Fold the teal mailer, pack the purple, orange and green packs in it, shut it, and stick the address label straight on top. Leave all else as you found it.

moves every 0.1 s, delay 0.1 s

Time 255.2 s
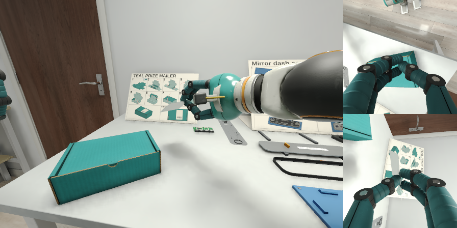C518 R511518331450524583487403521000t500494645i512507646m488507646e613511272 L435512288537593501407537496000t500506645i512497646m488497646e378487227 E483518

Ri500491496m500490495
hold
hold
hold
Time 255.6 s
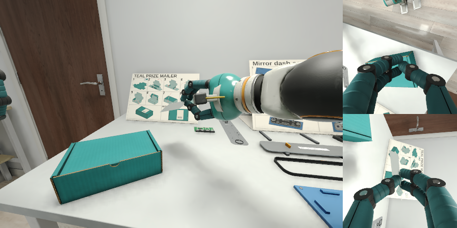C518 R511518331450524583488403521000t500494645i512507646m488507646e614511272 L435512288537593501407537496000t500506645i512497646m488497646e378487227 E483518

E501500
E515501
E540504
E567507
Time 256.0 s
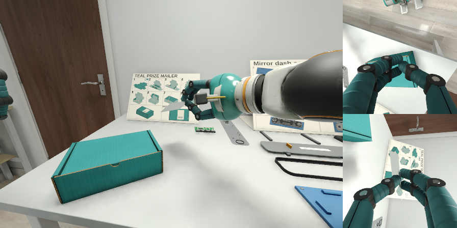C518 R513518331451524584488403521000t500494645i512507646m488507646e614511270 L436512289537593501407537498000t500506645i512497646m488497646e378487229 E484518

E578508
E567506
hold
hold
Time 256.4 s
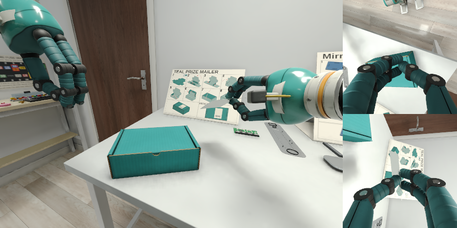C520 R542517322477524594494403524000t500494645i512507646m488507646e623510235 L457511304536593490410537524000t500506645i512497646m488497646e385486263 E500520

hold
hold
hold
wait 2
R494502500 L497505506500499500500
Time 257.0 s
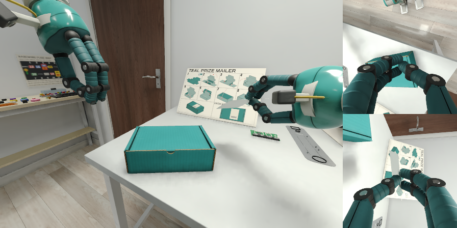C520 R549517319483524596496403524000t500494645i512507646m488507646e623510227 L462511306535593488412537530000t500506645i512497646m488497646e387486270 E504520

R486504500501501500500 L494511513500497500500
R473507499501503500500 L489520522500495500500
R462510499502504500500 L485525528500493500500
R455512499502504500500e456535522 L487521525500494500500
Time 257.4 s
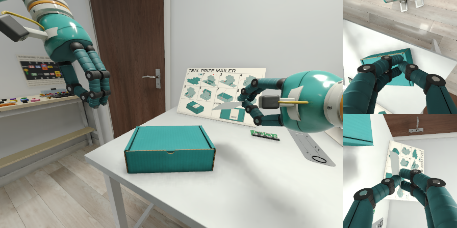C520 R543519319485523596496403523000t500494645i512507646m488507646e617516231 L459516312536593489411537526000t500506645i512497646m488497646e387488270 E504520

R454513498502504500500e453531521 L492514517501496500500
R453513498502504501500e450529518 L496507508501498500500
R453515498502504501500e449527514
R455512498502504500500e451520511
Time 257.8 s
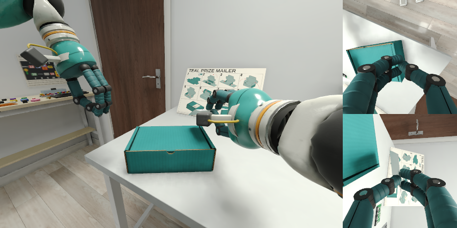C520 R523525319491521597498402521000t500494645i512507646m488507646e597531240 L455523320536593491410537521000t500506645i512497646m488497646e388490270 E504520

R459512498502503500500e455515508
R469509499501502500500e467510505
R481506499500501500500e479506503
R491502500e491501501
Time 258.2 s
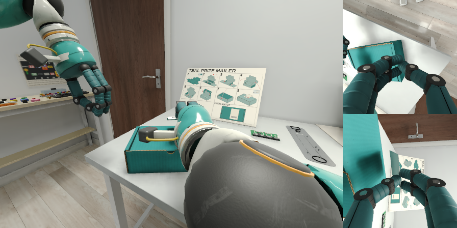C520 R506530318496518598499402518000t500494645i512507646m488507646e578538243 L455522320536593492410537521000t500506645i512497646m488497646e388490270 E504520

hold
R501500500500500500500
hold
R500501501 L501500501
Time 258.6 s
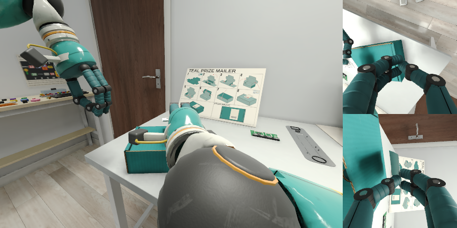C520 R504531318496518598499402518000t500494645i512507646m488507646e576538244 L455523320536593492410537521000t500506645i512497646m488497646e388490270 E504520

R500505503 L507501503
R501510504499500500500 L516503507
R501513505496500500500 L530505514
R501513505493500500500 L542506519
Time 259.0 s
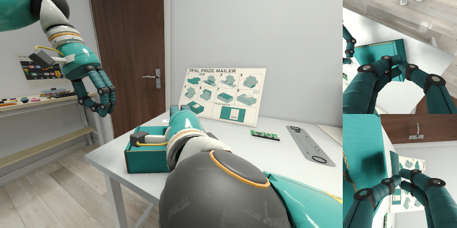C520 R504533319496518598499402518000t500494645i512507646m488507646e576539243 L459523321536593492410537521000t500506645i512497646m488497646e391491272 E504520

R500510504491500500500 L548507521
R500508503491500500500 L549508522
L549508522
L549508522
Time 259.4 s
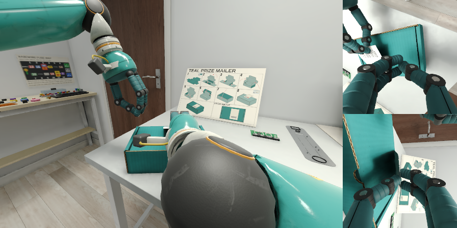C520 R504538321496530595499404530000t500494645i512507646m488507646e575539244 L478526330536593491410537521000t500506645i512497646m488497646e409491281 E504520

R500500500 L549509522
L546511520
L533518515
L520524508
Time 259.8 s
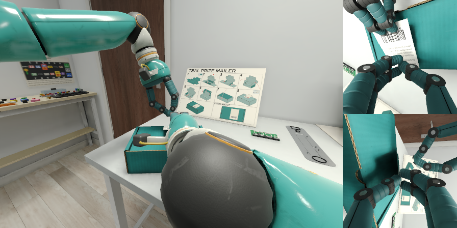C520 R504538321496531595499405531000t500494645i512507646m488507646e575538244 L499530339536593491410537521000t500506645i512497646m488497646e432489287 E504520

L508525503
L502521501
L500516500
L500513500
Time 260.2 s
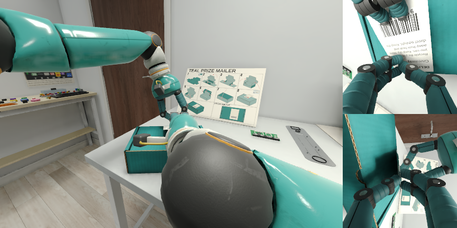C520 R504538321496531595499405531000t500494645i512507646m488507646e575539244 L505540341536593492410537521000t500506645i512497646m488497646e439492286 E504520

L500511500
L500511500t500498499i500504499m500504499
L500510499t500493496i500509496m500509496
Lt500490495i500512494m500512494
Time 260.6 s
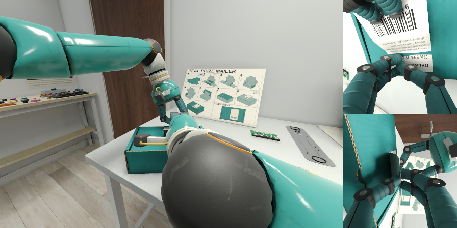C520 R504538321496531595499405531000t500494645i512507646m488507646e575539244 L505543342537593493410538521000t500503643i512496646m488496646e439494286 E504520

hold
hold
hold
hold
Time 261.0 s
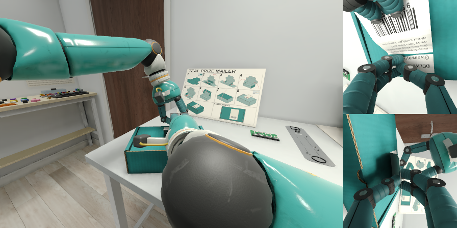C520 R504538321496531595499405531000t500494645i512507646m488507646e575539244 L505543342537593493410538521000t500502643i512498645m488497645e439494286 E504520

R500498502
hold
hold
R500499501
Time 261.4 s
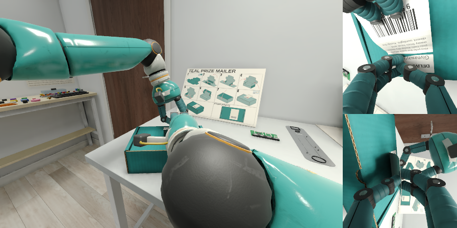C520 R504538321496531595499405531000t500494645i512507646m488507646e575539244 L505543342537592493410538521000t500502643i512498645m488497645e439494286 E504520

hold
hold
Rt500505498i500495498m500495498
Rt500501500i500499500m500499500
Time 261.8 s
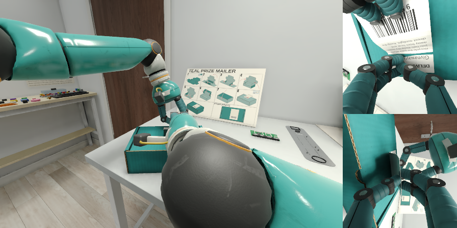C520 R504538321496531595499405531000t500494645i512507646m488507646e575538244 L505543342537592493410538521000t500502643i512498645m488497645e439494286 E504520

Rt500498500i500502500m500502500
Rt500497500i500503500m500503500
Rt500496500i500504500m500504500
Rt500491500i500508500m500508500
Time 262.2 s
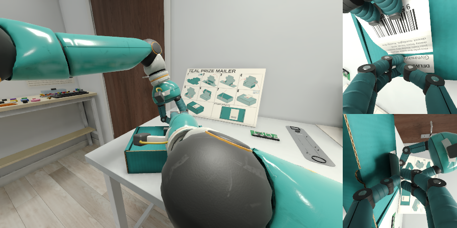C520 R504538321496531595499405531000t500492645i512508646m488508646e575538244 L505543342537592493410538521000t500502643i512498645m488497645e439494286 E504520

Rt500487500i500509500m500509500
Rt500487500
Rt500490500
Rt500494500i500502500
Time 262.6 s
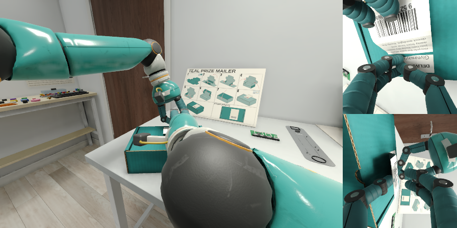C520 R504538321496530595499405530020t500480645i512517646m488517646e575538244 L505543342537592493410538521000t500502643i512498645m488497645e439494286 E504520

hold
hold
Rt500501500 L499505499
Rt500502500 L499498499
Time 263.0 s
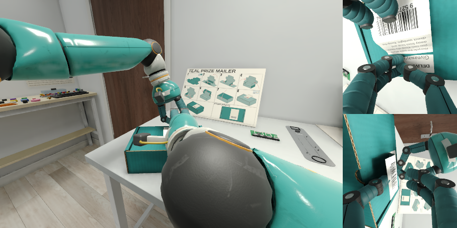C520 R504538321496530595499405530027t500474645i512519646m488518646e575539244 L505543342537593493410538521000t500502643i512498645m488497645e439494286 E504520

Rt500504501 L499493494
Rt500504501 L500490487e487498500
L500496486e487501499
Rt500503500 L500507490
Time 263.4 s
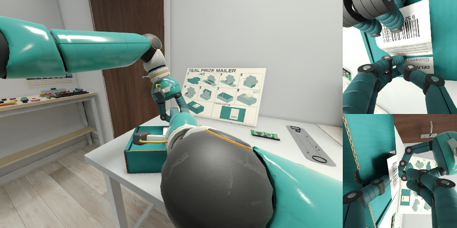C520 R504537321496530595499405530024t500478646i512519646m488518646e574538244 L505541339537593492410537521000t500503643i512498645m488498645e436493286 E504520

L500514494
L500517495
L500515497
R499499501500500500500t500501500 L499510500
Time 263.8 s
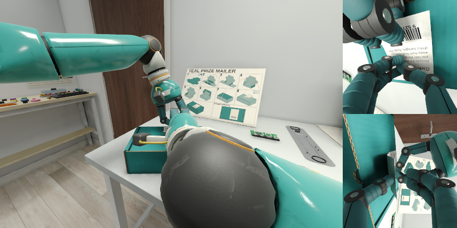C520 R504538321497531595499405531023t500479646i512519646m488518646e575538244 L505543336537593492410538521000t500503643i512499645m488498645e433496286 E504520

R499499498t500503499 L499509500
R500500496t500504499
R501501494t500502499e502500500
R501501492
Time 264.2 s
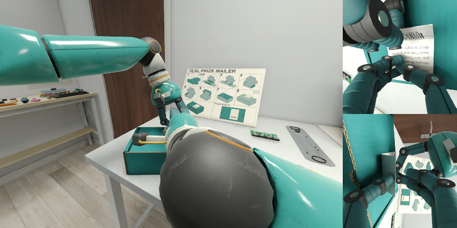C520 R504538320496531595499405531022t500480646i512519646m488518646e574539244 L505543336537592492410538521000t500502643i512498645m488498645e433496285 E504520

R501500490
R501500489t500499500
R502499488
R505498486
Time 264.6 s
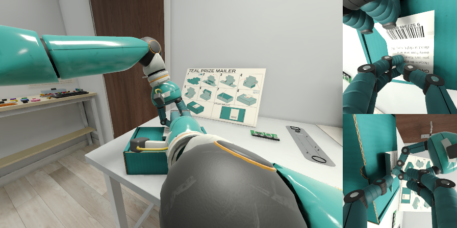C520 R504537316496531595499405531021t500480645i512519646m488518646e575539243 L505543336537592493410538521000t500502643i512498645m488498645e433496286 E504520

R512495487499499500500
R523492493498498499500e525494496
R535491501496496499500e540485497
R546489507495494499500e553477495
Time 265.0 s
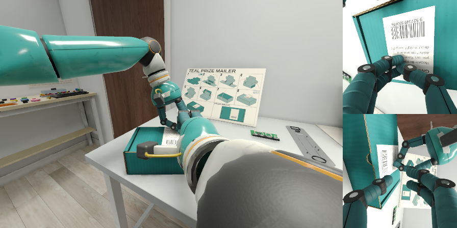C520 R509535310495532595498405532022t500480646i512519646m488518646e581539240 L505543336537592493410538521000t500502643i512498645m488498645e433496286 E504520

R551488510494493499500e559470491
R552487511494493499500e560463487
R552486511494493499500e557456484
R551488510494493499500e553452480
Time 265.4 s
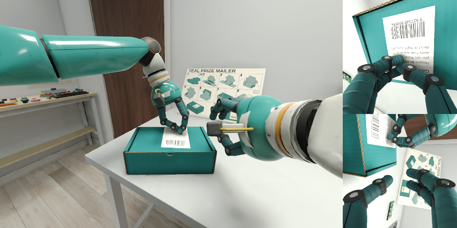C520 R530530313486540591493408539022t500480646i512519646m488518646e605527236 L505543336537592493410538521000t500502643i512498645m488498645e433496285 E504520

R542490508495494500500e541457481
R529493506497496500500e527468486
R516496504498498500500e514481492
R507498503
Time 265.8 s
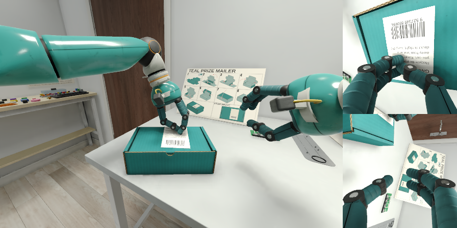C520 R549525316479546586489411545022t500480646i512519646m488518646e624507228 L505543336537592493410538521000t500502643i512498645m488498645e433496286 E504520

hold
hold
hold
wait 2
R500503501
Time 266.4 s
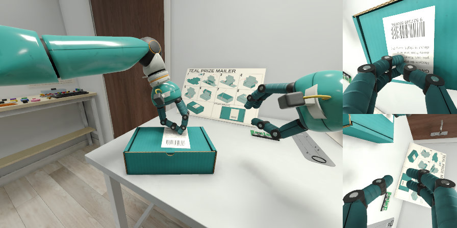C520 R550525317479547586489412546022t500480646i512519646m488518646e625507228 L505543336537592493410538521000t500502643i512498645m488498645e433496286 E504520

hold
R500502501
hold
hold
L499501499499501501500
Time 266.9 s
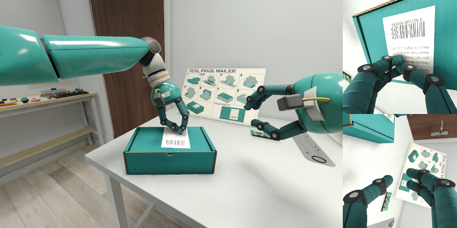C520 R549525317479547586489412545022t500480646i512519646m488518646e624507227 L505543336537592493410538521000t500502643i512498645m488498645e433496286 E504520

L499494499499502501500
L500490506499502501500
L500491513500502500500
R500501499 L500502513
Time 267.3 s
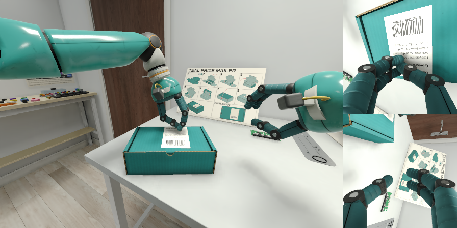C520 R549525317479547586489412545022t500480646i512519646m488518646e624507227 L505540337536593491410537523000t500502643i512498645m488498645e434494286 E504520

L500511510
L500513505
L500512501
L500509499
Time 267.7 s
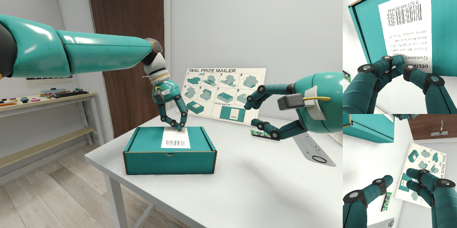C520 R549525316479547586489412545022t500480646i512519646m488518646e624507227 L505543341537593491410538524000t500502643i512498645m488498645e439493286 E504520

hold
hold
L499507499
L499501499
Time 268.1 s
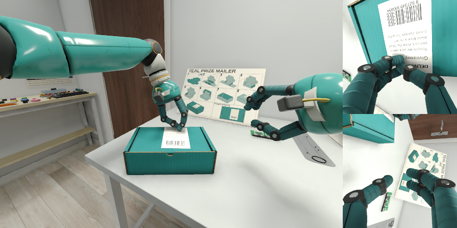C520 R549526316479547586489412546022t500480646i512519646m488518646e624507227 L505543341537593492411538524000t500502643i512498645m488498645e439493286 E504520

L500494497
L500490489
L500490480
L499496472
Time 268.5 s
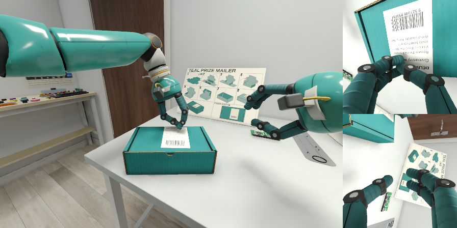C520 R549525317479547586489412545022t500480646i512519646m488518646e624507227 L505540336536593491410537524000t500502643i512498645m488498645e434494286 E504520

L500500469
L500502469e479509495
L501504472
L500508481
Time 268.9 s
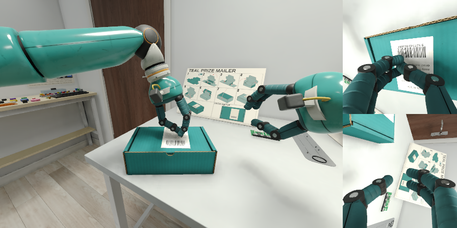C520 R549525316479547586489412545022t500480646i512519646m488518646e624507227 L505540325536593491410537524000t500502643i512498645m488498645e427498284 E504520

L500513491t500496498i500506498m500506498
L500513497t500502501i500500501m500501500
L500512499t500503501i500499500m500500501
L500509500t500501500i500502499m500502499
